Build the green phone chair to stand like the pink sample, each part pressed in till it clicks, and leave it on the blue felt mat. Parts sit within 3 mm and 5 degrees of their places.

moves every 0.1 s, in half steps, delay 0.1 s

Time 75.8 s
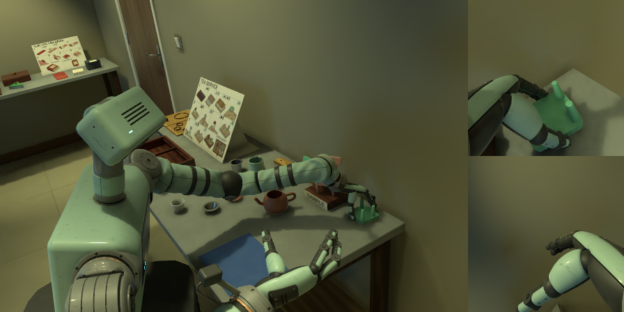C526 R510596368520483596598504480080t513490603i518589604m503590605e436659307 L574695512515593465409500459067t513498605i518419607m504418605e472664526

Lt500501500m500506500
hold
Lm500506501
Lt500496500i500502500m500501500
Lt501487500i500507502m500504500
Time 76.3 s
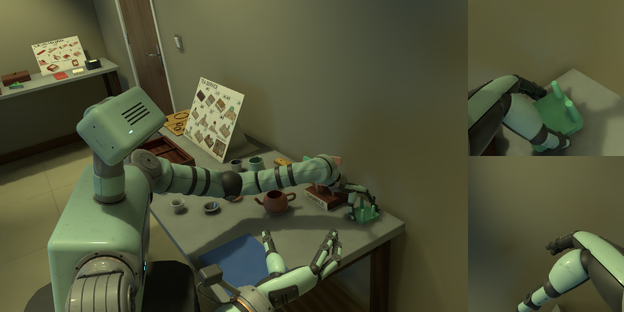C526 R510596368521483596598504480080t513490603i518589604m503590605e436659307 L574695512515593465409500459069t513499604i518413605m504422605e472664526

Lt501479499i500512503m500506500
Lt501479499i500512503m500508500
Lt500480498i500511501m500512499
hold
hold
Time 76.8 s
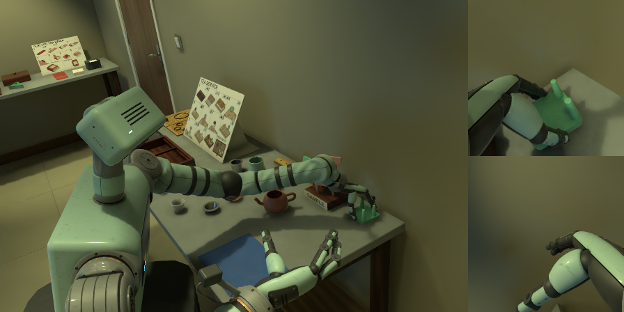C526 R510596368521483596598504480080t513490603i518589604m503590605e436659307 L574696512515593465409500459061t513494605i518420607m504421605e472664526

Li499508501
hold
R495494504503498499500
R492488509507494497500
R487478513516488494500e511506505
R482466517524482492500e514510507
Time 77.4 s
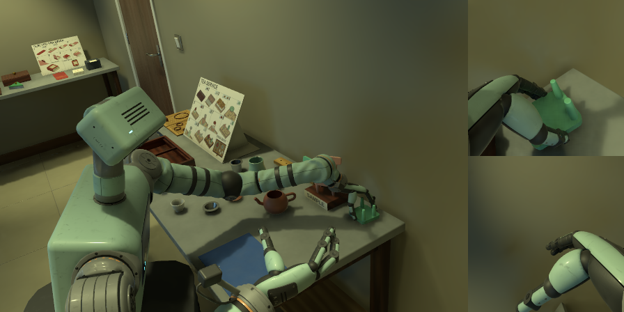C526 R509594369517478596599503483080t513490603i518589604m503590605e437660308 L574696512515593465409500459061t513494605i517420607m504421605e472664526

R475456519533476491500e523516513 L497498501
R469446518543472490500e528520519
R466438511553468489500e535526523
R466432501563462492500e542526528
R470432487571458494500e547528534
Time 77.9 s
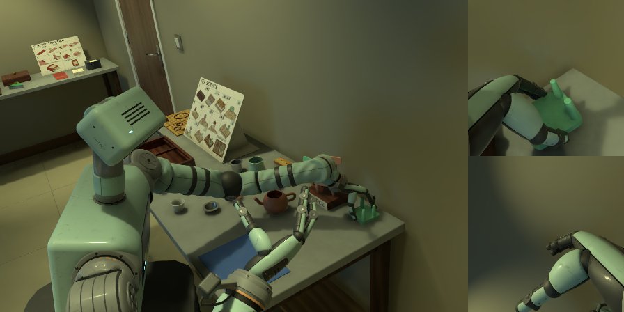C526 R501579372490441580599496510080t513490603i518589604m503590605e443664311 L574696512515593465409500459061t513494605i517420607m504421605e472664526

R477434473578454502500e553528540
R492440461583452509500e560528547
R514454457586448519500e566526553
R538472461588440530500
R565488478583424541500
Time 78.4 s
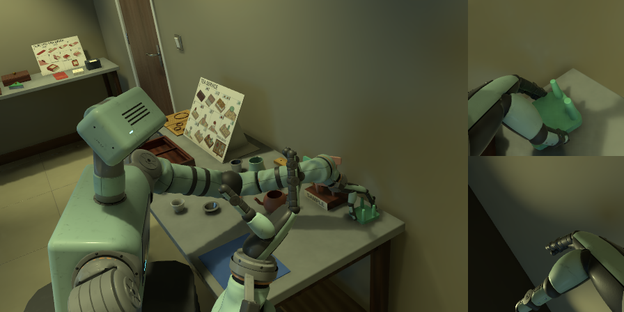C526 R500563360477403507587483546080t513490603i518589604m503590605e457671322 L574696512515593466409500459061t513494605i517420607m504421605e472664526

R584498508580402546500e583514589
R599506542575380550500e584508601
R613514575573360553500e575498600
R622524598575348557500e561490589 Lt499480498i501508501m500512500
R617532614576344563500e548484575
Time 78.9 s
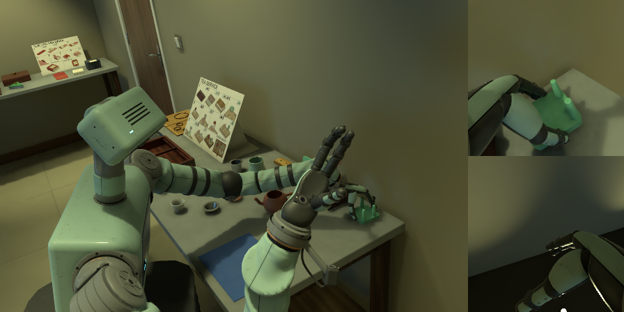C526 R530567367554429455517457589080t513490603i518589604m503590605e478673346 L574696512515593465409500459061t513494605i517420607m504421605e472664526

R598534627576344567500e539482567
R571528639576346570500e534478564
R542522643569354573500e528478559
R515526640556368571500e520482549
R496534629541384568500e512490537
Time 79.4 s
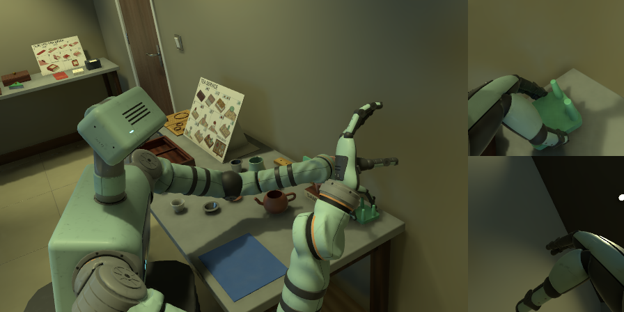C526 R552577407587488549477404518080t513490603i518589604m503590605e489669367 L574696512515593465409500459061t512494605i518421607m504421605e472664526

R482544613526398563500e505496525
R474548598517410554500e501500517
R467546582511422548500e498502513
R464538565507430543500
R465530549508438539500
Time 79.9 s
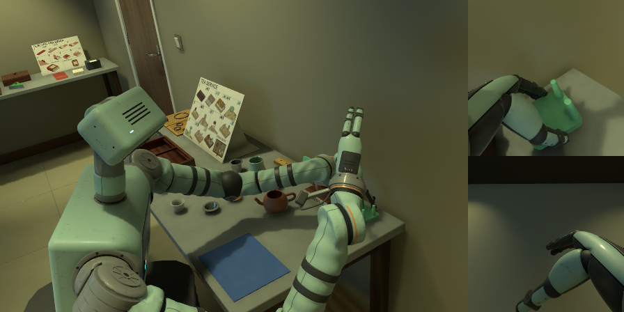C526 R543590437519504598527404499080t513490603i518589604m503590605e490668374 L574696512515593465409500459061t512494605i518421607m504421605e472664526

R468522537508448532500
R472516527507458526500
R478510519506466521500e501500506
R485506512504476515500
R489502505503486509500
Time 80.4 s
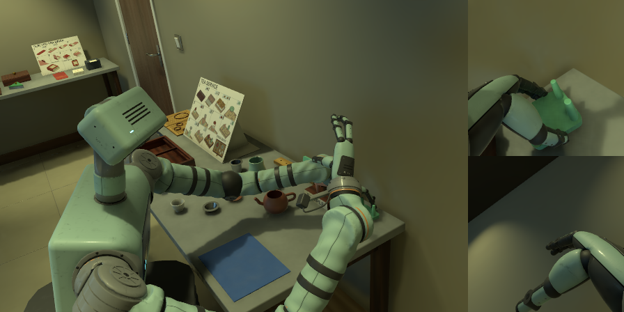C526 R535596446476497597550414510080t513490603i518589604m503590605e489669377 L574696512515593465409500459061t512494605i518421607m504421605e472664526

R493500503501494506500
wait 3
Lt501480498i499508501
R497496498
R497494498
R497494498
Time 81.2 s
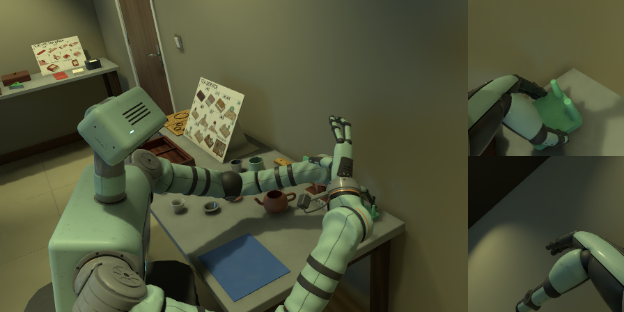C526 R534596446472495596553416511080t513490603i518589604m503590605e489669377 L574696512515593465409500459061t513494605i518421607m504421605e472664526

hold
hold
L498496499
R497498501 L498488499
R498498503 L497474498
R497498505 L493454496
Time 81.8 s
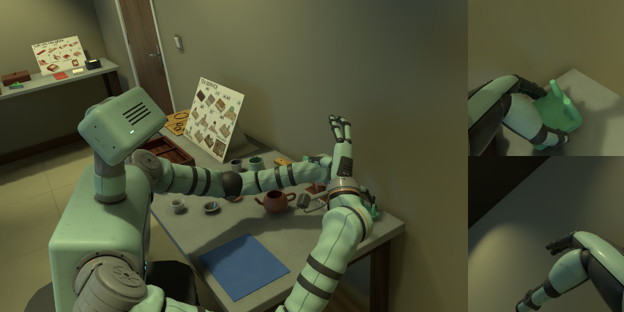C526 R534596446472495596553416511080t513490603i518589604m503590605e489669377 L574695512515593465409499459061t513494605i518421607m504421605e472664526

R497496505 L490438493
R497498505 L484426487498500499500
R498500506 L481422482493500500500
R500500507 L482438488481500504500
R499498509 L484458492471502504500
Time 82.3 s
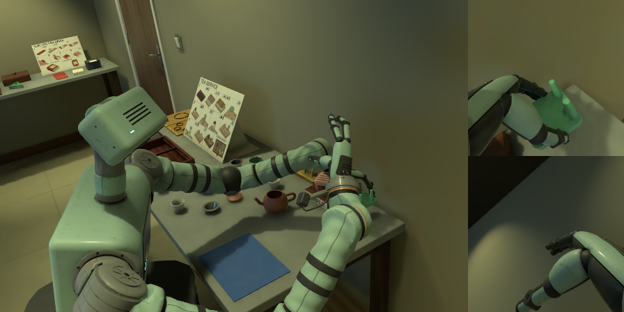C526 R534596448472495596553416511080t513490603i518589604m503590605e489669379 L571679510515592463409499459061t513494605i518421607m504421605e472661529

R499500509 L484464492465502506500
R499500509 L482460491463500504500
R499498509 L478454486463500504500
R497498508501498498500 L474448481463502504500
R497498508 L474444481465502506500
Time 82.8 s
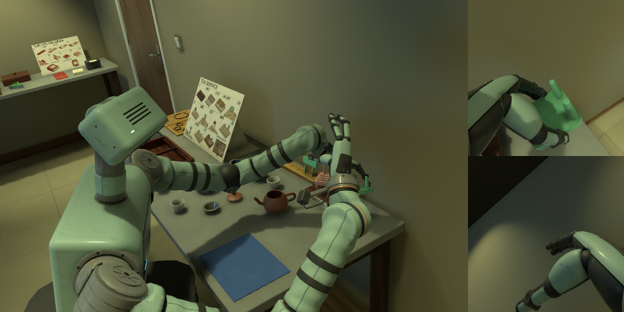C526 R535597451472495596553416511080t513490603i518589604m503590605e489669381 L567667506512576436409482462061t513494605i518421607m504421605e471660531

R498500506e505494496 L473442482466500504500
R498500506e505492489 L473442480465500503500
R498498506e505494496 L471444478463502504500
R497498508 L473444480463502504500
R500500507 L473446480465500506500
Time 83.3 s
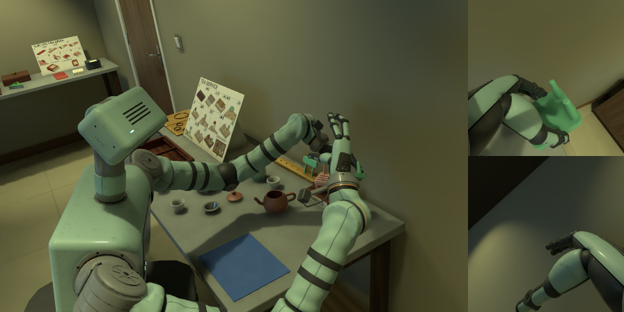C526 R535597453471495596552415511080t513490603i518589604m503590605e490668380 L560651500509551414410468472061t513494605i518421607m504421605e470660533

R500498507 L473444480465500506500
R497498508 L473444480463502504500
R497498508 L474444478463502504500
R500500507e504494498 L472446477465500503500
R500500507e504492493 L472446477465500503500
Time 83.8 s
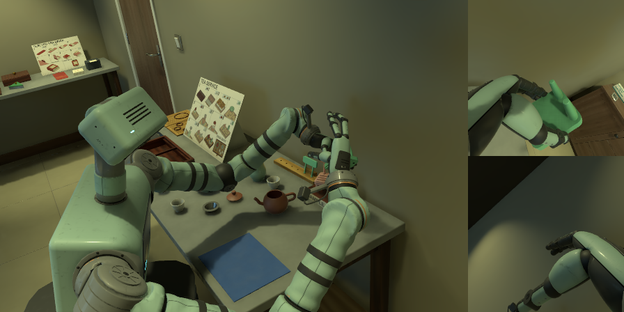C526 R535598456471495596552415511080t513490603i518589604m503590605e490667382 L553636494507519402412456485061t513494605i518421607m504421605e468661535

R498498506 L472446477463502504500
R498498506498500499500 L472444477463502504500
R497500508 L472446477466502504500
R497500508 L475450476466500504500
R497498508 L477454477463500504500
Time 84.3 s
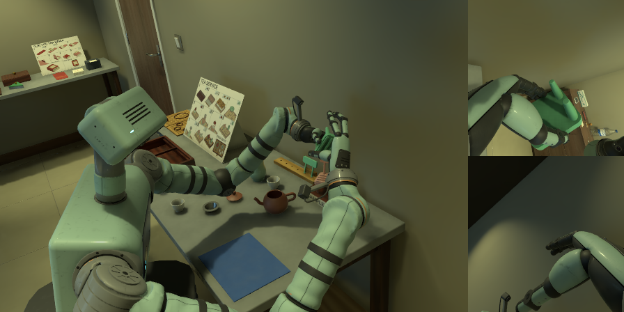C526 R535599459471496596552415512080t513490603i518589604m503590605e491666382 L546620488507486401413450501061t513494605i518421607m504421605e466665533

R497498508 L480460480463502504500
R500498507 L483468482465502503500
R500498507 L481466478469500503500e502526465
R498500506 L478460471474500502500
R497500505 L478458464486500500500
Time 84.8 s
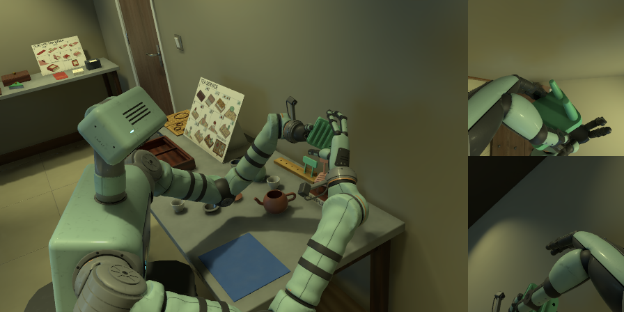C526 R536599462471496596552415512080t513490603i518589604m503590605e491666384 L541609483508454411415450518061t513494605i518421607m504421605e465671527

R498498503 L478458457
R498496503 L484470458
L491484467
R498498499 L495492482
hold
